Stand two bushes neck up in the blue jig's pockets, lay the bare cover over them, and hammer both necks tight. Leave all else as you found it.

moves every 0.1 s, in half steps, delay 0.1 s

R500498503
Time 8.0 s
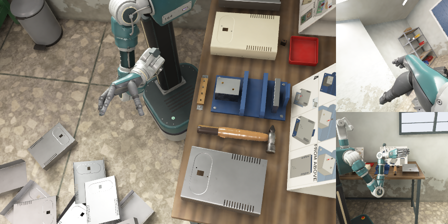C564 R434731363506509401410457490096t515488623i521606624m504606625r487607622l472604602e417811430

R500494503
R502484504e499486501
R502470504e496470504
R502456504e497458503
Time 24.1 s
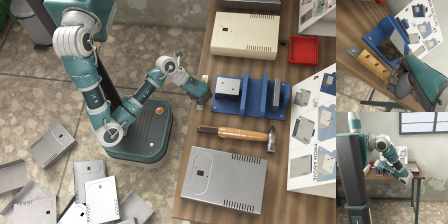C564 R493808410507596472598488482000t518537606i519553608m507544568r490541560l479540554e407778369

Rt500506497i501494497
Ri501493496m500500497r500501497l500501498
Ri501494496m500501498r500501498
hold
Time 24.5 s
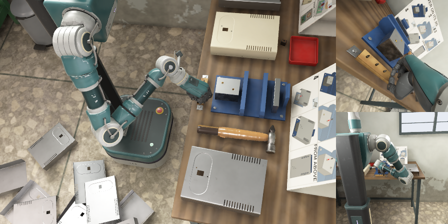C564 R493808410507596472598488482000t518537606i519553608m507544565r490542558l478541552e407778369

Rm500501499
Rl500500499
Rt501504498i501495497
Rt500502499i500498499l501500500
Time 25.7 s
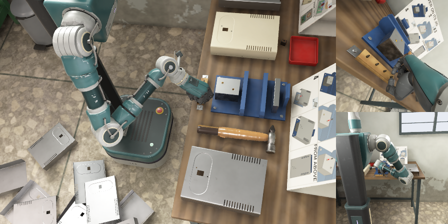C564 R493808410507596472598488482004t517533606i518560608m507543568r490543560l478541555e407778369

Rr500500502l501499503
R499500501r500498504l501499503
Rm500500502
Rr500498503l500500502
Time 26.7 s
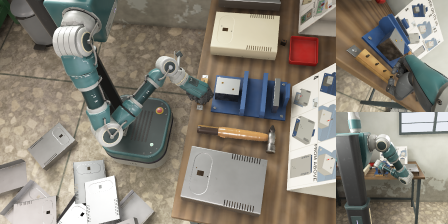C564 R492808409507596472598488482004t518533606i518561608m507543574r490540566l479539560e407778369

hold
Rt500500501
hold
hold
R501500501
R501502501
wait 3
R499500501
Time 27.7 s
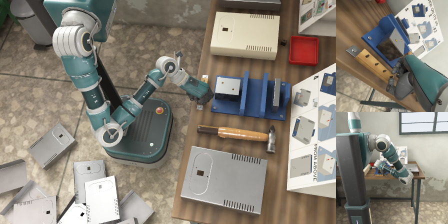C564 R493808409507596472598488482004t517533606i518561608m507543574r490540566l479539560e407778368

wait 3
Rt500502500i500497500
Rt500504500i500495500
Rt500504500
Ri501495500
Ri501495499
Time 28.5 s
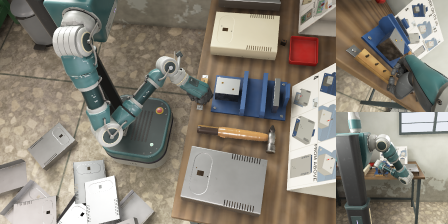C564 R493808409507596472598488482000t517536606i518557608m507543574r490540566l479539560e407778368

Rt501501500i501495499
Rt500498500i500499500
Rt500500499i500498499m500500499r500500499l500500499
Rt500502498i500498498m500500497r500500497l500500498
Rt501505498i501496498l501500497
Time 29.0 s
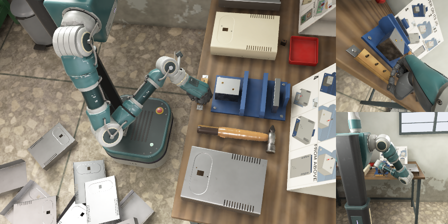C564 R493808409507596472598488482000t517536606i519553608m507543574r490540566l479539559e407778368

Ri501496498m500500497r500500497
Rm500500497r500500497l501501497
Rm500500497
Rt501505498i501495498m500500497r500500497l500500498
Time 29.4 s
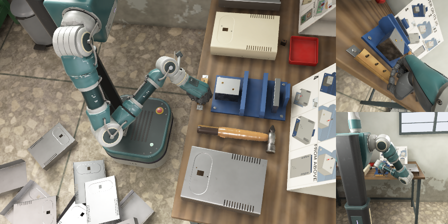C564 R493808409507596472598488482000t517537606i519553607m507543570r490540562l479540556e407778368

Rm500500497r500501497l500500498
Rt501506497i501494497m500500497l500501498
hold
R499498501m500500497r500501498l500501498
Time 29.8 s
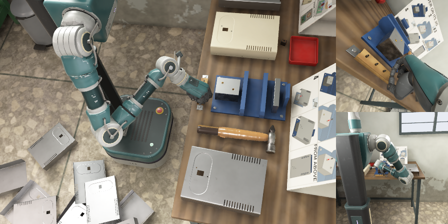C564 R493808409507596472598488482000t518537606i520552608m507543566r490541559l479540553e407778368

hold
R499496501
R499494501m500501499r499501499l500501499
R500492503
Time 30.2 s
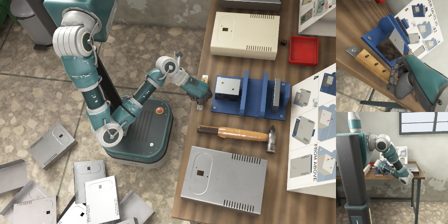C564 R493807409507596472598488482000t518537606i520552608m507543564r490541557l478541552e407778368

R500490503
R499488501
R499478501
R499464501
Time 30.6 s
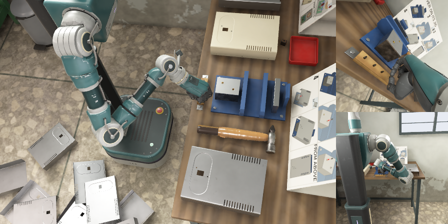C564 R493805409507596472598488482000t518537606i520552608m507544563r490542556l478542551e407778368

R500446503
R506436505
R529446507
R553466510e559494515
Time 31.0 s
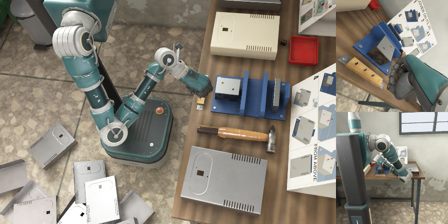C564 R494794409507596472598487482000t518537606i520552608m507544563r490542556l478542551e412777369

R567484509i500496498m500501499r500501499e560494517
R573494509t501504499i500497499m500501500r500501500e556494521
R573498509t501503499i499498499m500500501r500500501l501499501e551494524
R571498511m500499503r500499502l501499502e551490524
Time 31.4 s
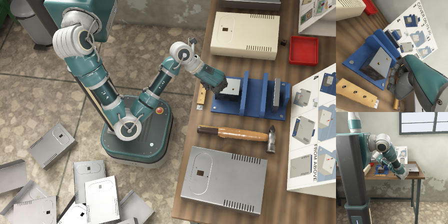C564 R509791411506596472598488482000t518537606i520553608m507545563r490543556l478542551e425776373

R569500511t501503498i500497498
R564504509t501504498i501496498m500500501
R540508506t500505497i501495497m500501499r500501499l500500499
R513510504m500501498l500501499
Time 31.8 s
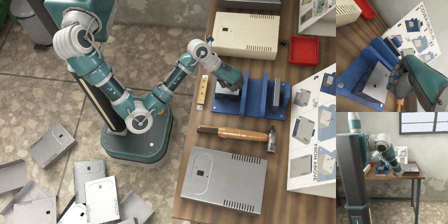C564 R524792413506596472598488482000t518537606i519553608m507544565r490542558l478541553e435774379

Rt500506497i501494496r500501498
Rl500501499
Rm500500499
Ri501493496
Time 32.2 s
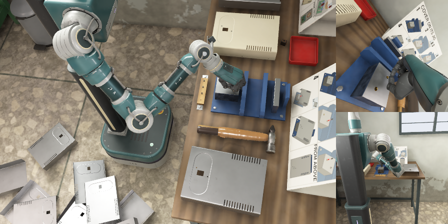C564 R524793413507596472598488482000t518537606i519553608m507545563r490543556l478542551e436774380

hold
R499502501
R500504503
R501506501
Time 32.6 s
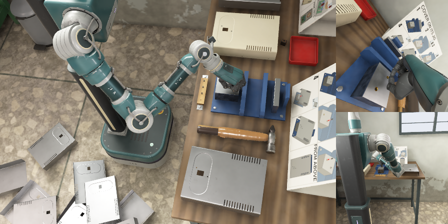C564 R524793413507596472598488482000t518537606i519552608m507545563r490543556l478542551e435774380

R501506501
R499504501
hold
hold
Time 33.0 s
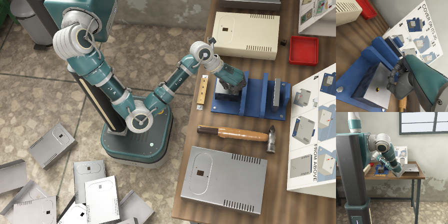C564 R525794413507596472598488482000t518537606i519552608m507545563r490543556l478542551e435775380

hold
R499500501
hold
R499502501
hold
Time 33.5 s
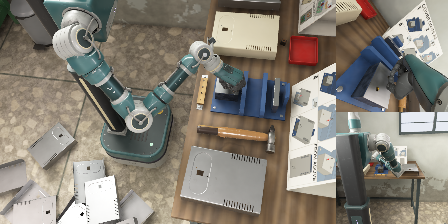C564 R525794413507596472598488482000t518537606i519552608m507545563r490543556l478542551e435775380

R499504501
R499504501
hold
R499506501
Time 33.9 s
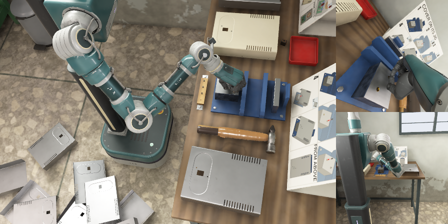C564 R525794413507596472598488482000t518537606i519552608m507545563r490543556l478542551e435775380

hold
hold
hold
hold
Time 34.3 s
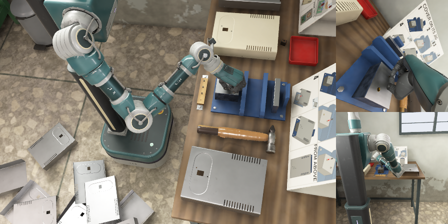C564 R525795413507596472598488482000t518537606i519552608m507545563r490543556l478542551e435775380

Rt500503499i501497498
Rt500499500i500499500
Ri500501500
Rt500498500i500502500
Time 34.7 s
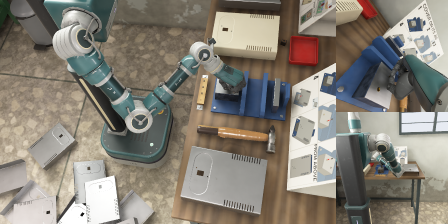C564 R525795413507596472598488482000t518536606i519552608m507545563r490543556l478542551e435775380

Rt500497500i499503500
Rt500496501i499504500
Rt500495501i499508500m500499504r500499502l501498502
Ri499506500m500499506r500498506l500499503
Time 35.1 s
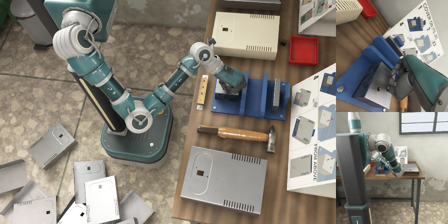C564 R525795413507596472598488482002t518533606i519556608m507545563r490543556l478542551e435775380

Rt500497500r500499505l501498505
Rm499500506r500499503l500499503
Rm499500506r500500502l501498504
Rr500500502
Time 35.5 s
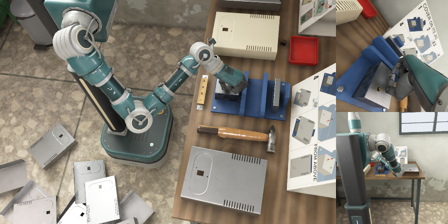C564 R525795413507596472598488482007t518530606i518561608m506544570r490541561l478540556e435775380

Rm500500502r500500502l501499503
Rm500500501r500500502
Rr500500502
Rm500500501r500500502l500501501
Rt500500501
R499498501
R499494501
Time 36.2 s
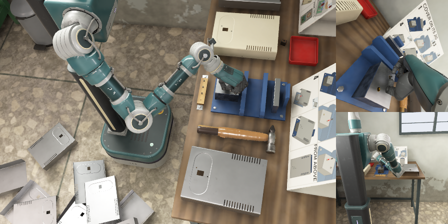C564 R525795413507596472598488482007t518530606i518561608m506543574r490541566l479539559e435775380

R486486504
R466476507t500501500
R441478511t500502499
R416490513e457512482
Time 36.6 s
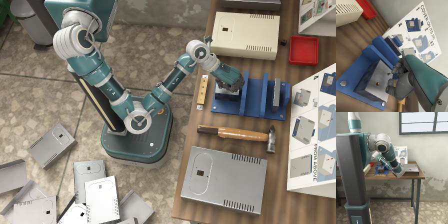C564 R520792413507596472598488482007t518531607i518561608m506543574r490541566l479539560e434775379

R400498515e445514480
R398500518t500501500e442514483
R413514516e444512487
R438536512e448510488
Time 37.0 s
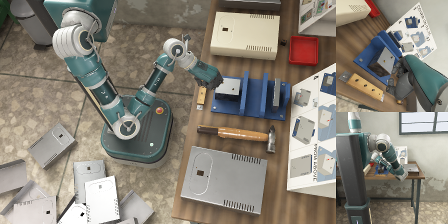C564 R499791416508596472598487482005t518532606i518561608m506543574r490541566l479539560e422778375

R466552507e459506492
R489556503
R500550500
R503538500
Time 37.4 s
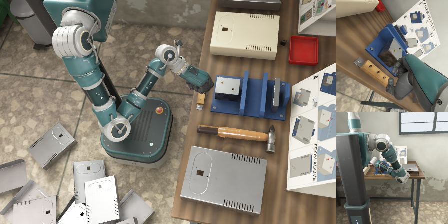C564 R493802417507596472598488482005t518533606i518561608m506543574r490541566l479539560e413780374

R501524501
R500514503
R500510503
hold
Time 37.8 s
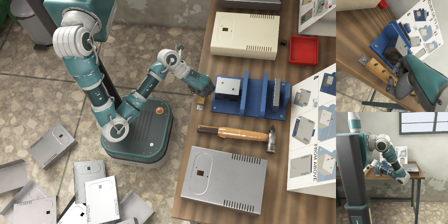C564 R494807417507596472598488482005t518533606i518561608m506543574r490541566l479539560e411780374

R499502501
hold
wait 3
Rt500504500i501494499
hold
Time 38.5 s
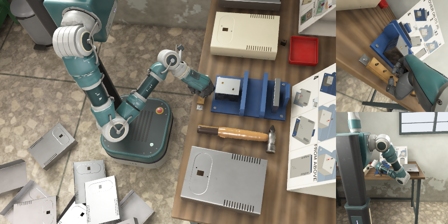C564 R494808417507596472598488482004t518533606i518561608m506543574r490541566l479539560e411780374

hold
Rt500502500i500495500
Ri500496500
Rt500501500i501496500
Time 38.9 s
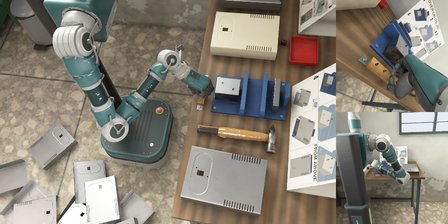C564 R494808417507596472598488482000t518537606i519555608m506543574r490541566l479539560e411780374

Rt500499499i500499499
Rt501501498i501498498m500500498r500500499l500500499
Ri500498498m500500497r500500497l500500497
Rt500504499i500497499
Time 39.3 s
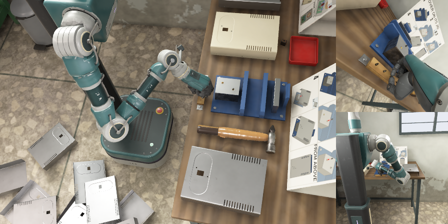C564 R494808417507596472598488482000t518536605i519553607m506544573r490541565l479539559e411780374

Rm500500497r500500497
Rm500500497r500500497l501501498
Rt501504498i501496498m500500497l501501498
Rt501505498i501495498m500500497r500500497l501501498
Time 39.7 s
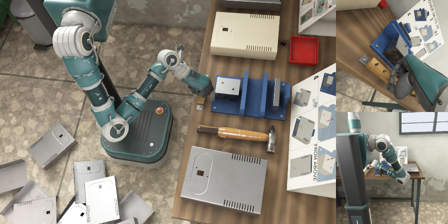C564 R494808417507596472598488482000t518537606i519553608m506544569r490541561l479540556e411780374

Rt501506497i501494497m500500497l500500498
Rm500500497r500501497l500500498
R497500503
R499498501m500500497r500501498l500501498
R499496501
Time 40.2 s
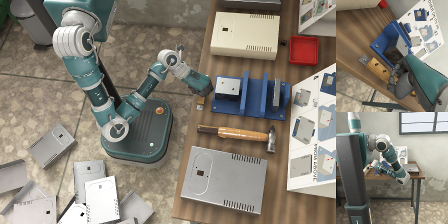C564 R494808417507596472598488482000t518537606i519553608m506544566r490541558l479540553e411780374

R499494501m500501498r500501498
R499494501
R500492503
R499490504
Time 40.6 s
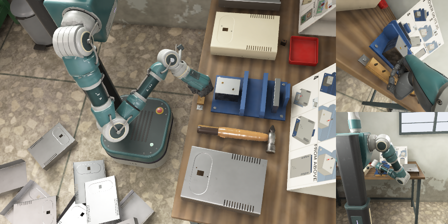C564 R494807417507596472598488482000t518537606i519553608m506545563r490542556l478541552e411780374

R497484503
R499474501
R500458503
R500442503e528494499
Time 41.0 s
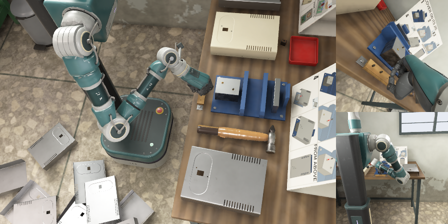C564 R494803417507596472598488482000t518537606i519553608m506545563r490542556l478541552e412780374

R512440505e540492504
R534454510
R553472513
R563488514
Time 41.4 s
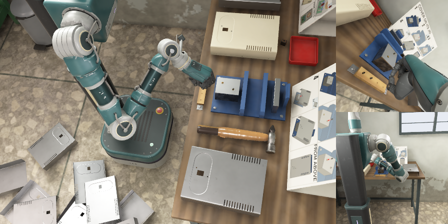C564 R498792418507596472598488482000t518537606i519553608m506545563r490542556l478541552e420779376

R564498515
R562502515
R546506512
R522508506
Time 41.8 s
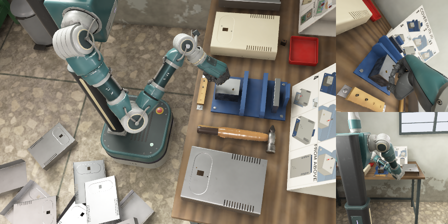C564 R512791420506596472598488482000t518537606i519553608m506545563r490542556l478541552e431778382

R504508504
R499504501
hold
hold
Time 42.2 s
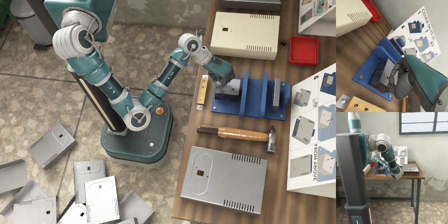C564 R515793421507596472598488482000t518537606i519553608m506545563r490542556l478541552e432778383

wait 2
R499502501
R500504503
R500506503
hold
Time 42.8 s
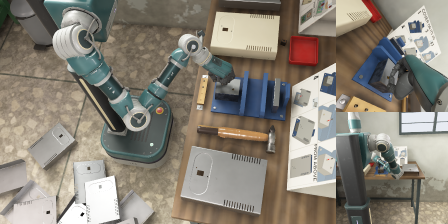C564 R515793421507596472598488482000t518537606i519553608m506545563r490542556l478541552e432778383

R497502503
hold
hold
hold
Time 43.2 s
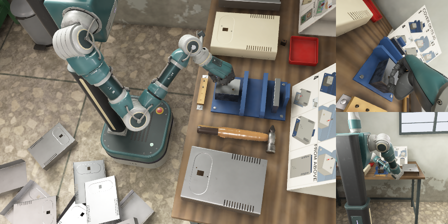C564 R515794421507596472598488482000t518537606i519553608m506545563r490542556l478541552e431778383

hold
R499500501
R499502501
hold
R500502503
R500504503
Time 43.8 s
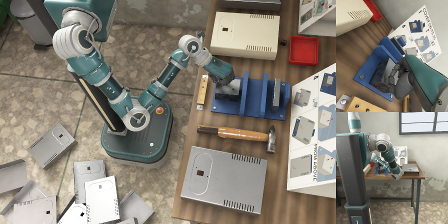C564 R515794421507596472598488482000t518537606i519553608m506545563r490542556l478541552e431778383

R499504501
hold
hold
R499500501t501504498i501496497l500500499
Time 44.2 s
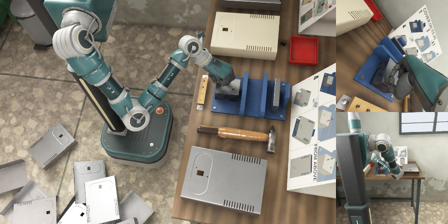C564 R515795421507596472598488482000t518537606i519553608m506545563r490542556l478541552e431778383

Rt500501499i500498499l500501500
Rt500499500i500501500l500500501
Rt500499500i500502500l500500501
Rt500498500i500503500
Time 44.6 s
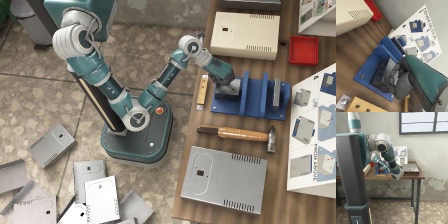C564 R515795421507596472598488482000t518537606i519552608m506545563r490542556l478542551e431778383

Rt500497500i499503500
Rt500495501i499507500m500499503r500499502l501499502
Rt500497500m500499507r500499504l501499504
Rt500499500m500498507r500497505l500500503
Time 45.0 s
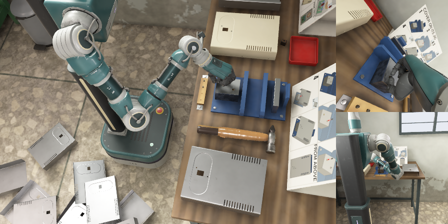C564 R515795421507596472598488482002t518534606i518557608m506544563r490542556l478541552e431778383

Rt500501500m500500506r500499506l500499504
Rm500500505l500499504
Rm500501503r500501503
Rm500500502r500500502l501499502
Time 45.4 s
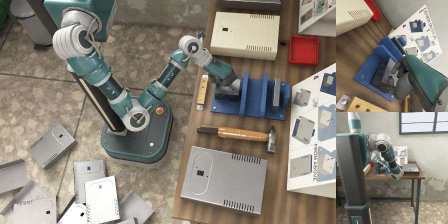C564 R515795421507596472598488482004t518533606i518561608m506543572r490540563l478540557e431778383

Rm500500501r500500502
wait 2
R499496501
R499488501
R498472496e511490491
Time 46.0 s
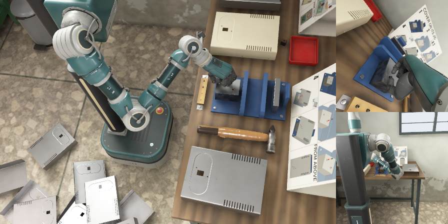C564 R515795421507596472598488482004t518533606i518561608m507543574r490540566l479539559e431778383

R495456490e515488486
R495450485e515488486
R494458486e512490489
R497474492
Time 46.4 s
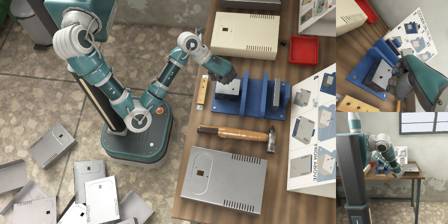C564 R514786418507596472598488482004t518533606i518561608m507543574r490540566l479539559e433776381

hold
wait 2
Rt500499501i499501502
Rt501492509i498510511
Rt501476517i497526517
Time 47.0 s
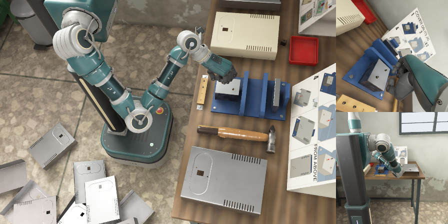C564 R514784417507596472598488482004t518533606i518562608m507543574r490540566l479539559e434775380

Rt500463516i496536513
Rt500466509i500531505
Rt498476501i501517500
Rt497489498i501508498
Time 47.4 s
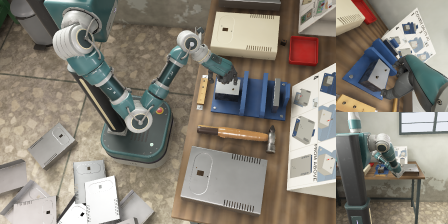C564 R514784417507596472598488482056t518499625i514597625m507543574r490540566l479539559e434775380

hold
hold
Ri500503499
hold
